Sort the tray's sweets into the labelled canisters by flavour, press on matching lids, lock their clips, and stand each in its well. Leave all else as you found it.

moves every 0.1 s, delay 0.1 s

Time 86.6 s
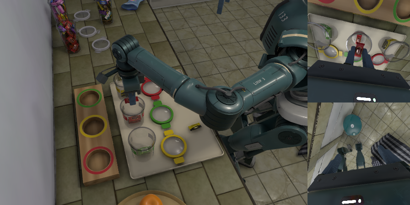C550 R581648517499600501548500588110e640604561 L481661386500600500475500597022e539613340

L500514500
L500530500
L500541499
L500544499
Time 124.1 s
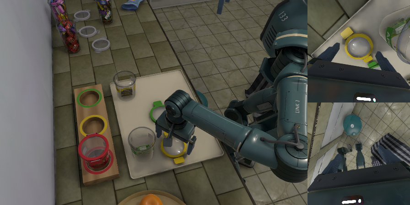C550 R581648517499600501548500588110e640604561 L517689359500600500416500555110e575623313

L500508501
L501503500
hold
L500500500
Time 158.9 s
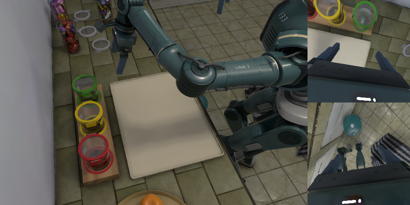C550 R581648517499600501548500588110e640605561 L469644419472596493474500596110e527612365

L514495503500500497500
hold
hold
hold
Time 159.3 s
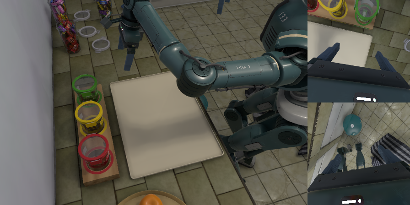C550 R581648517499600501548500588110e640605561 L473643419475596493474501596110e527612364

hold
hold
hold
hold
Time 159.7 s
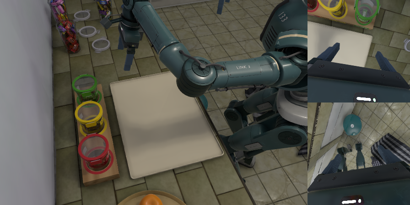C550 R581648517499600501548500588110e640605561 L473643419475596493474501596110e527612364

hold
hold
hold
hold
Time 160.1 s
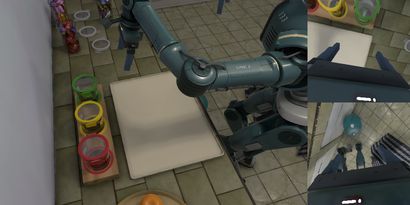C550 R581648517499600501548500588110e640605561 L473643419475596493474501596110e527612364

done
